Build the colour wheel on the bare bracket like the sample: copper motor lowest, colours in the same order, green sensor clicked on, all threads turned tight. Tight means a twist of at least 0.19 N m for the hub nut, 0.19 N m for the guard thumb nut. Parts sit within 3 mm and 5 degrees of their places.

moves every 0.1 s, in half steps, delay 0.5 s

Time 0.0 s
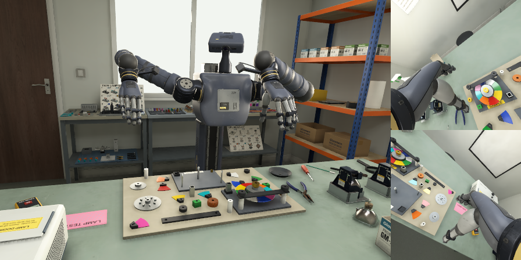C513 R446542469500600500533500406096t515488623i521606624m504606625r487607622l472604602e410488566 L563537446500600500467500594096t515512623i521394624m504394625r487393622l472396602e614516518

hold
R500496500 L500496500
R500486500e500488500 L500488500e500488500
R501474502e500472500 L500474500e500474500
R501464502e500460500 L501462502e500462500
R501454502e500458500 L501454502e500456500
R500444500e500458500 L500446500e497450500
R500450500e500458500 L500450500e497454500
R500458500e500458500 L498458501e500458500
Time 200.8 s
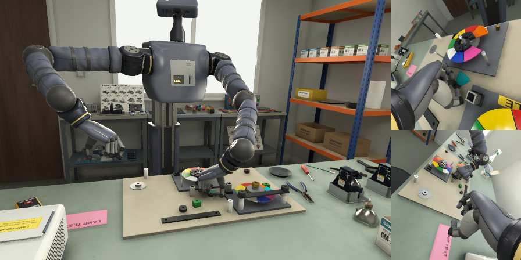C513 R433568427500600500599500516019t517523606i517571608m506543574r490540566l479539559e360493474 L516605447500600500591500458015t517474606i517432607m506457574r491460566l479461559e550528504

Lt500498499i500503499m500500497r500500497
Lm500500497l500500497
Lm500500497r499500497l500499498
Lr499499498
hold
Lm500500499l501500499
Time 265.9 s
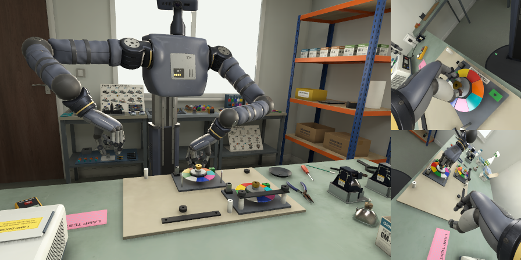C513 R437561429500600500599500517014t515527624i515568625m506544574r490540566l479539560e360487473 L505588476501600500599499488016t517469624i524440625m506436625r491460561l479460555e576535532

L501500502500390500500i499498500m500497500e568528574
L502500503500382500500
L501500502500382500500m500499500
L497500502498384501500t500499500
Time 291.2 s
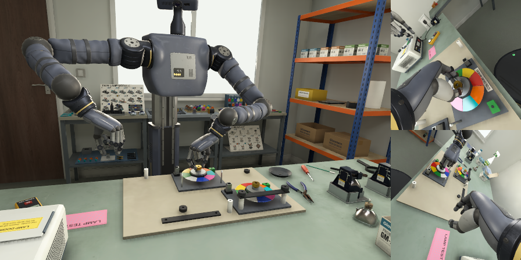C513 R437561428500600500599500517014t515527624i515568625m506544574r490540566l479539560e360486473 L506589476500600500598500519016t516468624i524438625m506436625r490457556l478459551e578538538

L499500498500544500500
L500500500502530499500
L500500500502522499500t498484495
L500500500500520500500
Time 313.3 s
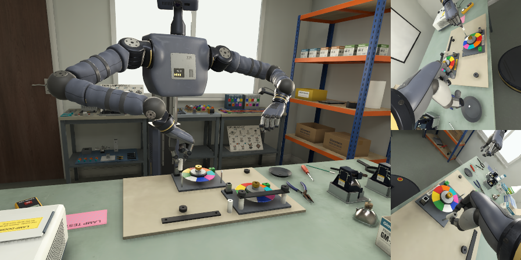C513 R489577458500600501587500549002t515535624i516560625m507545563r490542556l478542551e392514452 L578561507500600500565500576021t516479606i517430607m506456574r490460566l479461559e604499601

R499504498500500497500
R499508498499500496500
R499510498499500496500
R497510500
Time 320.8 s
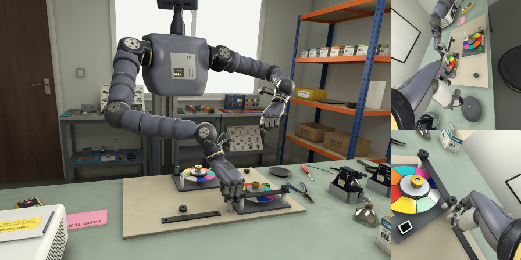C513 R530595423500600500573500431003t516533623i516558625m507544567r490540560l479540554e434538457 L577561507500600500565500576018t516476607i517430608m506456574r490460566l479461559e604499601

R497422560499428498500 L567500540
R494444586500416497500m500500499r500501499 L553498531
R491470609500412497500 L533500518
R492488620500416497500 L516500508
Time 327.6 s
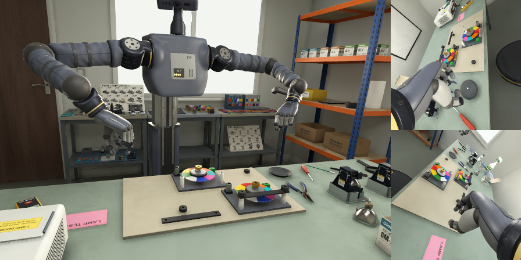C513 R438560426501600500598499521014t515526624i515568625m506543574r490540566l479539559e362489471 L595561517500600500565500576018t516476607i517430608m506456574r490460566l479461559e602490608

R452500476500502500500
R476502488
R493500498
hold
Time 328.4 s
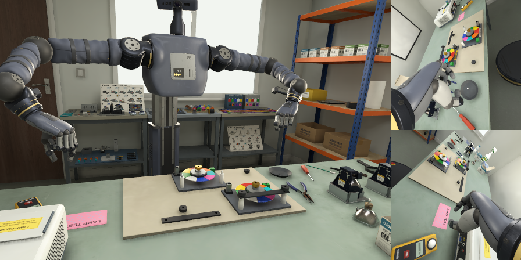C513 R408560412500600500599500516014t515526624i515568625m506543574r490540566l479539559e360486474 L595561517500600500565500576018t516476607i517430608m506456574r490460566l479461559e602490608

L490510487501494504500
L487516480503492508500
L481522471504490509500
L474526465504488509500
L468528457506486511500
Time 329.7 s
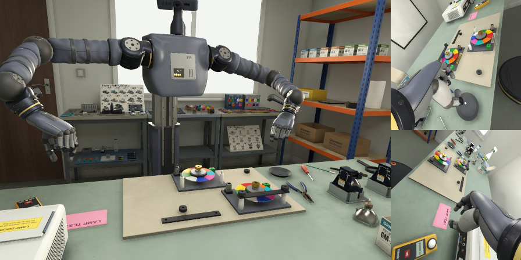C513 R408560413500600500599500516014t515526624i515568625m506543574r490540566l479539559e360486474 L583571502485599506552502586018t516476607i517430608m506456574r490460566l479461559e603508595

L388506406510476520500e453558410
L380502409511478519500e445552406
L375502416513480518500
L373502422516480515500
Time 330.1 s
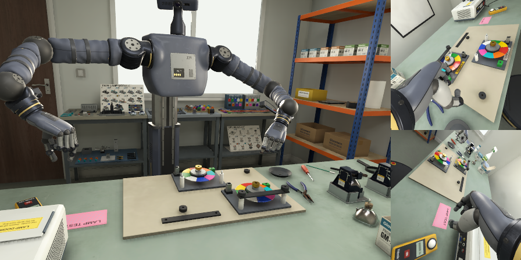C513 R408560413500600500599500516014t515526624i515568625m506543574r490540566l479539559e360486474 L564578482467594510534502594018t516476607i517430608m506456574r490460566l479461559e598526575

L372500428518482511500
L371498436517484510500
L374494444514484505500
L385492446513486498500
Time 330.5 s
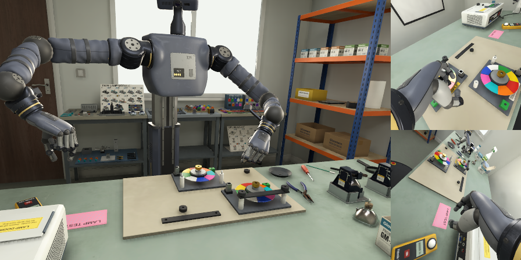C513 R408560412500600500599500516014t515526624i515568625m506543574r490540566l479539559e360486474 L538579462452587512519497598018t516476607i517430608m506456574r490460566l479461559e586538554

L408492443509486486500e432480416
L441494437506486471500e442462416
L474490432499486458500e446450418
L500482430496486451500e451442424
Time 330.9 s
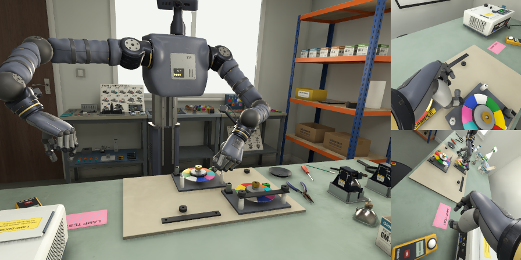C513 R408560412500600500599500516014t515526624i515568625m506543574r490540566l479539559e360486474 L514579449443581516508486599018t516476607i517430608m506456574r490460566l479461559e574542539

L517474432491486452500e457440435
L525468439489486456500e462446449
L525466449487486462500e467454459
L522466459487488470500e473464470
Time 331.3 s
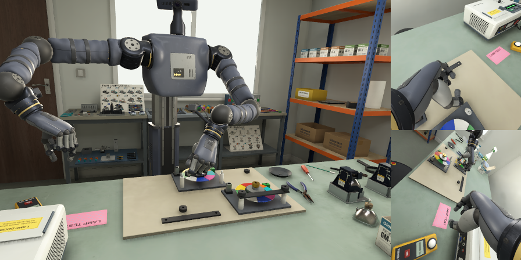C513 R408560413500600500599500516014t515526624i515568625m506543574r490540566l479539559e360486474 L493578434453587516494478597018t516476607i517430608m506456574r490460566l479461559e556535516

L517470470491490477500e479470478
L511480482494494485500
L506490491496498491500
hold
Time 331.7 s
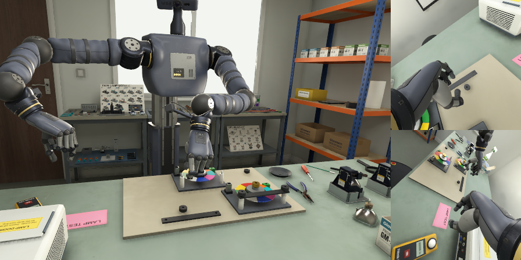C513 R408560412500600500599500516014t515526624i515568625m506543574r490540566l479539559e360486474 L498573419484599507478489597018t516476607i517430608m506456574r490460566l479461559e548523505

L500498500
hold
hold
R500502500 L500502500
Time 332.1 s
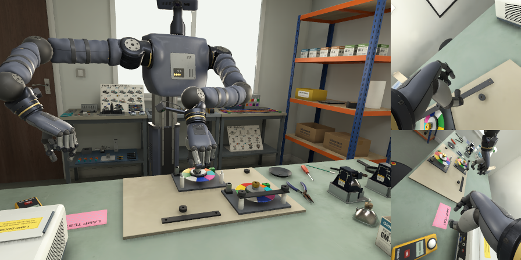C513 R408560412500600500599500516014t515526624i515568625m506543574r490540566l479539559e360486474 L502567413499600500471500596018t516476607i517430608m506456574r490460566l479461559e544519501

R500514500e500514500 L501514502e500514500
R500532500e500530500 L501532502e500530500
R500544500e502540499 L500546500e500542500
R500546500e502542499 L499548498e498544501
R500544500e500542500 L500544500e498544501
R501536502e498538501 L501534502e502538499
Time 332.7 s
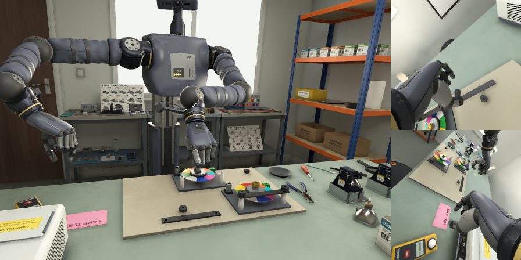C513 R408561412500600500599500516014t515526624i515568625m506543574r490540566l479539559e360486474 L502567413500600500471500596018t516476607i517430608m506456574r490460566l479461559e544519501

R501518502e497528502 L501518502e503526498
hold
hold
hold
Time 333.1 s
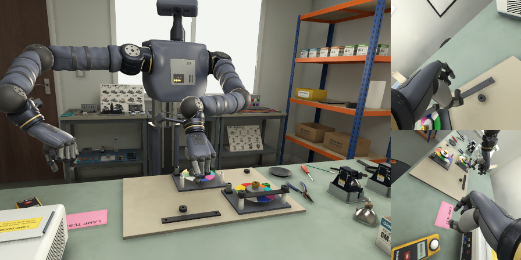C513 R408571412500600500599500516014t515526624i515568625m506543574r490540566l479539559e360496474 L502577413500600500471500596018t516476607i517430608m506456574r490460566l479461559e544529502

hold
L500526500e499500498
L500552500e497500500
R500500500 L500574500e492500499
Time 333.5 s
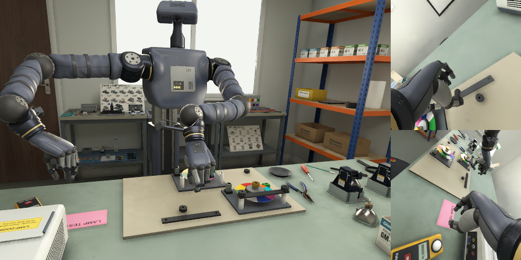C513 R408574413500600500599500516014t515526624i515568625m506543574r490540566l479539559e360499474 L502581413500600500471500596018t516476607i517430608m506456574r490460566l479461559e544532501

L500584500e481512501
L501574502e479522505
L498554501498498501500e480520507
L500528500
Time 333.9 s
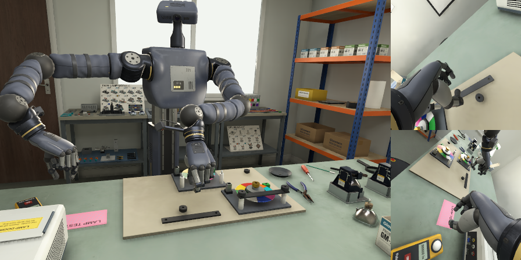C513 R408574413500600500599500516014t515526624i515568625m506543574r490540566l479539559e360499474 L502583413500600500471500596018t517476607i517430608m506456574r490460566l479461559e544532501

L501510502500500500500
hold
hold
L500508500
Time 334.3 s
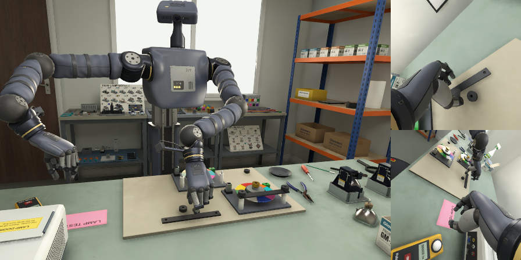C513 R408574413500600500599500516014t515526624i515568625m506543574r490540566l479539559e360499474 L502599413500600500471500596018t517476607i517430608m506456574r490460566l479461559e541535502

L500516500
L498516501
L498512501
L500506500
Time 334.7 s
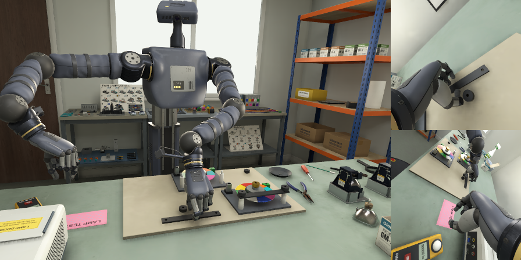C513 R408574413500600500599500516014t515526624i515568625m506543574r490540566l479539559e360499474 L502603413500600500471500596018t516476607i517430608m506456574r490460566l479461559e539536502

hold
Lt501496500i500504500
Lt501495500i500505500
hold
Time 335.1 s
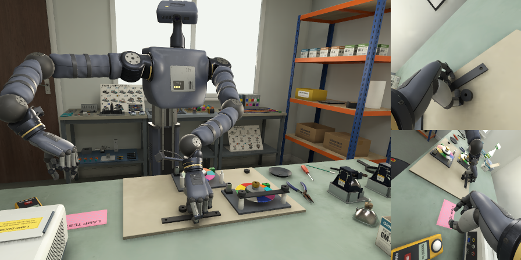C513 R408574413500600500599500516014t515526624i515568625m506543574r490540566l479539559e360499474 L502606413500600500470500596018t516476607i517430608m506456574r490460566l479461559e538537503

Li500505500
Li500505500
Lt500499500i501505500
Lt500498500i501505500
Lt500501500i500501500
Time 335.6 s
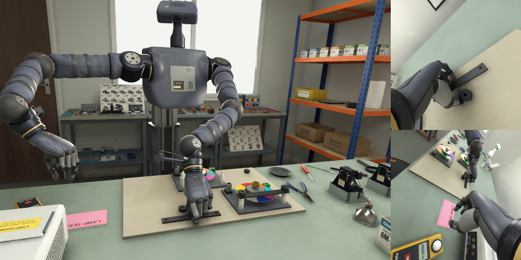C513 R408574413500600500599500516014t515526624i515568625m506543574r490540566l479539559e360499474 L502606413500600500470500596014t517474607i517432608m506456574r490460566l479461559e538537503

Lt500498498i500502498m500500499r500500499l500500499
Lt500497498i500503498m500500497r500500497l500500498
Lt501495498i501504498l501500497
Li501505499m500500497r500500497
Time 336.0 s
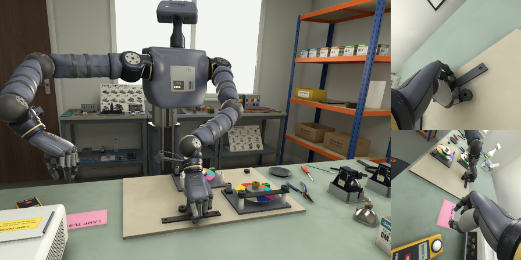C513 R408574413500600500599500516014t515526624i515568625m506543574r490540566l479539559e360499474 L502606413500600500470500596009t517471607i518437608m506457574r490460566l479461559e538537503

Lt500496498i501506498m500500497r500500497l501499498
Lt500495498m500500497r500500497l500500498
Li501507497m500500497r500500497l500500498
Lt500494497m500500497l500500498
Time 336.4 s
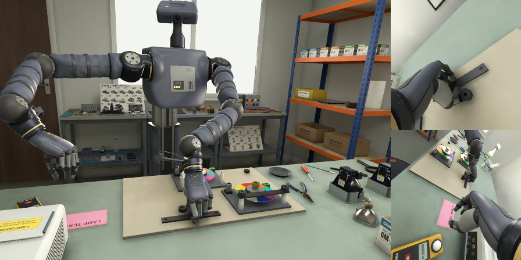C513 R408574413500600500599500516014t515526624i515568625m506543574r490540566l479539559e360499474 L501606413500600500471500596008t517470606i518437607m506456572r490460564l478461558e538537503

Lt500493497i501508497m500500497r500499498l500499498
hold
Rt500496501i500506502m499500505 Li502509496m500499498r500499498l500499498
Rt500485502i501517502m499503520
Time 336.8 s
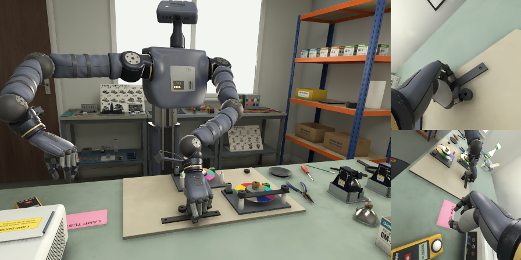C513 R408574413500600500599500516014t515526624i515568625m506543574r490540566l479539559e360499474 L501606413500600500471500596008t518470606i518437608m506456569r490460561l479460556e538537503

Rt500471501i504529501m498524542
Rt500467498i507530498m498556546 Lm500499498r499499498l500499499
Rt500475497i506522497m500558531
Ri505511497m502539509
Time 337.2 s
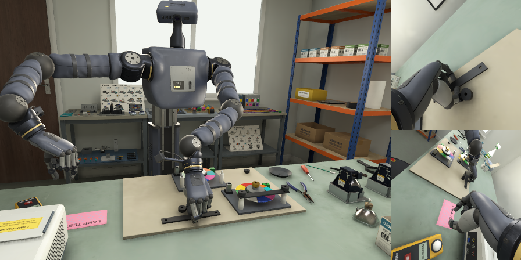C513 R408574413500600500599500516014t515526624i515568625m506543574r490540566l479539559e360499474 L502606413500600500471500596008t518470607i518437608m506456565r490459559l479460553e538537503

Ri503504499m502518500
hold
Rt500503501i501496501m501495500 L500498500
Rt500512501i500489501m500489500 L500478500
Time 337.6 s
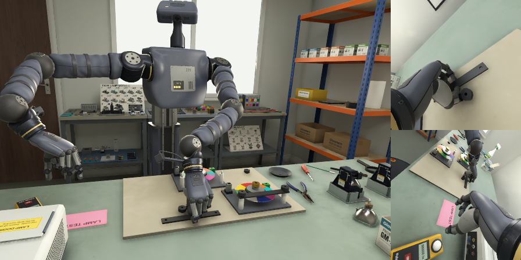C513 R408574413500600500599500516077t515496625i520599626m504577623r490540566l479539559e360499474 L502606413500600500470500596009t518470607i518438608m506455563r490458557l478459552e538537503

Rt500516501i500486501m500489500 L502452506
Ri500489500m500488500 L506430528
Rt500510500i500490500m500488500 L509424556e578484512
Rt500513500i500489500m500488500 L514442586e591492525
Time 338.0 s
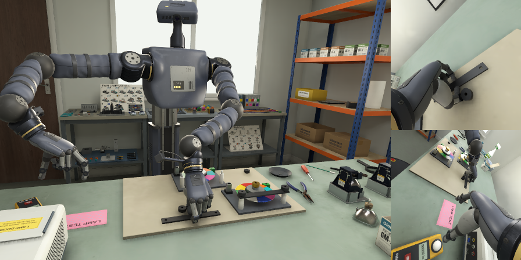C513 R408574413500600500599500516096t515488623i524606624m506606626r490540566l479539559e360499474 L502606413500600500470500596009t518470607i518438608m506455562r490458556l478458551e538537503

Rt500514500i500490500m500488500 L519470610
Rt500512500i500490500m500488500 L522488621503502500500
Rt500505500i500493500m500493500 L521498622
Rt501502499i500497499m500498499r500500499 L517502617e561516552
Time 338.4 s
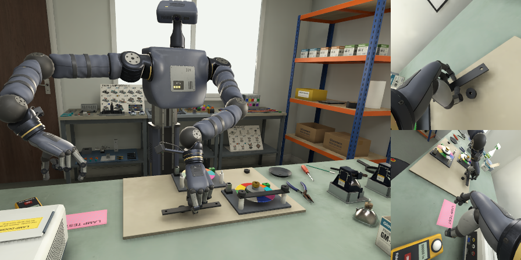C513 R408574412500600500599500516072t515504624i524590626m506591626r490540566l479539559e360499474 L502595417500600499470501596009t518470607i519438608m506455562r490458556l478458551e549534504

Rt501500500i500496500m500497500r500499500 L516502605e552510546
Rt500503500i500496500r500500501 L514502582
Rt500500501i500499500m500499500r500500501 L510502557
Rt500505499i500498499m500498499r500500499 L504502529
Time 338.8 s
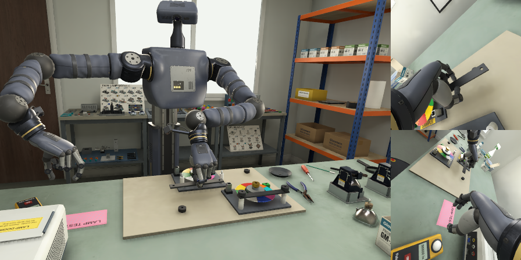C513 R408574413500600500599500516044t515518624i524578626m506576626r490540566l479539559e360499474 L506588440500600499471501596009t518470607i519438608m506455562r490458556l478458551e567538514

Rt500502500i500499500m500499500r500500499 L500502510
Rt500504499i500497500m500498500 L498502501500500500500
Rt500506499i500496500m500496499r500501498l500500498
Rt499500500i500499500m501500500r500500501l500500501
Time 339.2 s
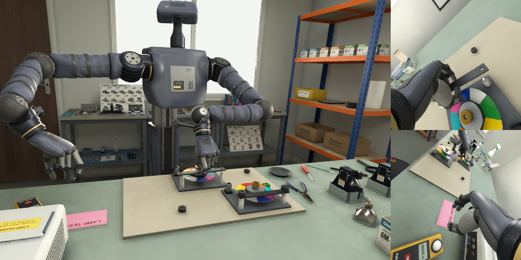C513 R408574413500600500599500516039t515519624i524574626m506573625r490540566l479539559e360499474 L509588459500600499471501596009t518470607i519438608m506455562r490458556l478458551e574539521

Ri500501500m500501500r500500501l500500501
Rt500497501m500502501 L501504502
L503508500500498500500
L503510500
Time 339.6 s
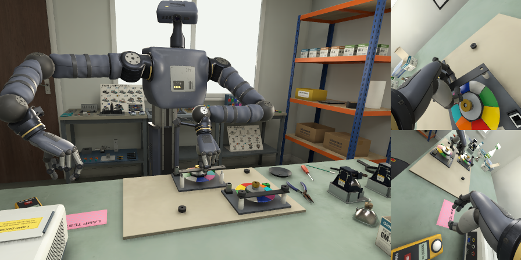C513 R408574413500600500599500516034t515523624i524572625m506572625r490540566l479539559e360499474 L510589463500600500471500596009t518470607i519438608m506455562r490458556l478458551e576540523

L500510500
L500510500508500501500
L502510499518500504500
L500508497523500508500
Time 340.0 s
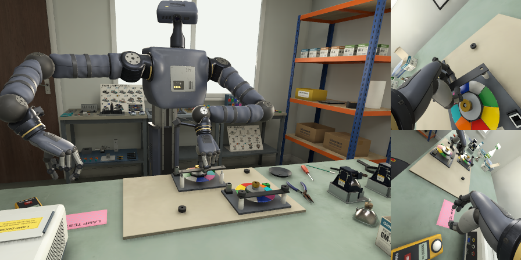C513 R408574413500600500599500516033t515523624i524571625m506571625r490540566l478539560e360499474 L510589463500600500471500596009t518470607i519438608m506455562r490458556l478458551e576541523

L500508497526500508500
L499506498520500507500
L500504500e500492493
L501504502e502494496
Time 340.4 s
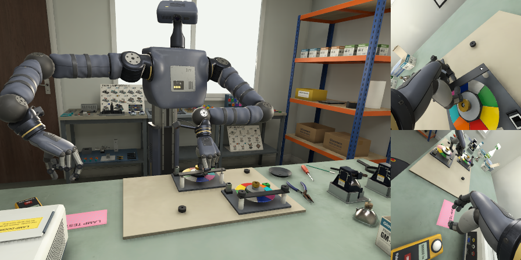C513 R408574413500600500599500516034t515523624i524571625m506571625r490540566l478539560e360499474 L510591463499600502471498596009t518470607i519438608m506455562r490458556l478458551e575541523

hold
hold
Lt500495497i500506497r500499500
Lt500498499i500502499
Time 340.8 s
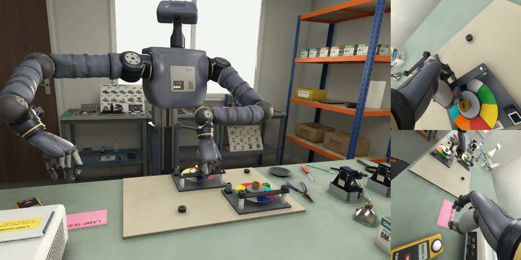C513 R408574412500600500599500516034t515523624i524571625m506571625r490540566l478539560e360499474 L509593463494598519471480594009t518470607i519438608m506455562r490458556l478458551e574541521

Lt500501500i500499500r500501500
Lt500503500i500498500r500501500
Lt500505501i500496500
L500500500t500506501i500495500
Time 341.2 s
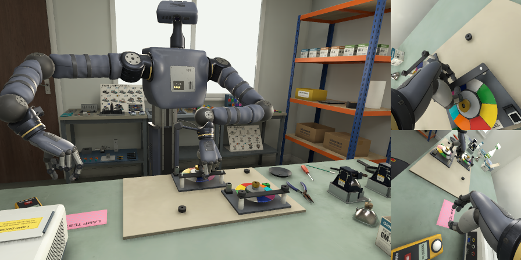C513 R408574413500600500599500516034t515523624i524571625m506571625r490540566l478539560e360499474 L510594463494598520471479593009t518470607i519438608m506455562r490458556l478458551e574540521

Lt500504500
Lt500503499
hold
hold
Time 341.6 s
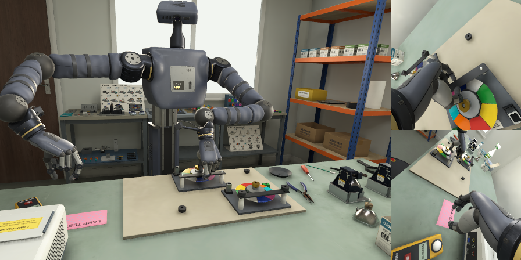C513 R408574413500600500599500516034t515523624i524571625m506571625r490540566l478539560e360499474 L510594463494598520471479593012t518472607i518436608m506455562r490459556l478458551e574540521

hold
R500498500
R500488500e500488500 L500488500t499501501e498490501
R500470500e500470500 L500472500e498472501
R500458500e500458500 L500458500t499499500m500501504r500501502l500501501e500458500
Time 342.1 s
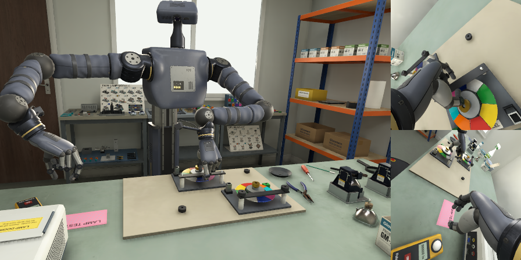C513 R408574413500600500599500516034t515523624i524571625m506571625r490540566l478539560e360499474 L510594463494598520471479593018t518477606i518432608m506455562r490459556l478458551e574540521

R500452503e500456500 L500452503t500498500i499499500m500501506r500501506l500500503e499456498
R501454502e498456501 L501452502l500501504e499456498
R500462500e502460499 L500462500i499500500m500500506e500458500
R500478500e502472499 L500478500m500500505r500500502l501502505e498472501
Lm500501505r500500502l501502503
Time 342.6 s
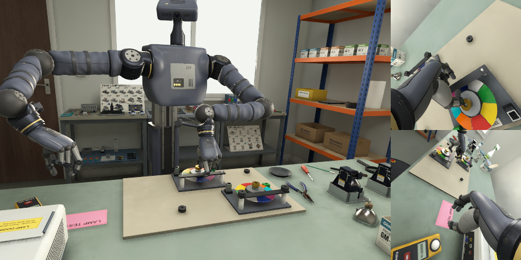C513 R408570412500600500599500516034t515523624i524571625m506571625r490540566l478539560e360496474 L510589463494598520471479593019t517477607i518432608m506455562r490459556l478458551e574537521

Lr500500502l501501503
Lr500500502l500500502
Lm500500501r500500502
Ll500500501
